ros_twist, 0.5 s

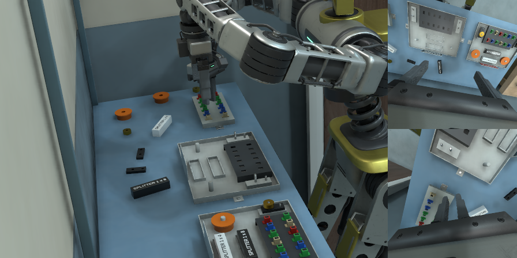R 338 -272 110, 0 1 -100, 78 63 1, 18. L 400 58 303, 0 0 -100, 0 100 0, 110. Base. Camera 579 1427 897, -10 -88 -46, -98 16 -10

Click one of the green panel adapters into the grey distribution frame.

right_twist: {linear: {x: -0.001, y: -0.206, z: -0.071}, angular: {x: -0.01, y: -0.01, z: -1.23}}
right_gripper: {position: 0.018}
left_twist: {linear: {x: 0.000, y: 0.000, z: 0.000}, angular: {x: 0.00, y: 0.00, z: 0.00}}
left_gripper: {position: 0.110}
cmd_vel: {linear: {x: 0.000, y: 0.000}, angular: {z: 0.000}}
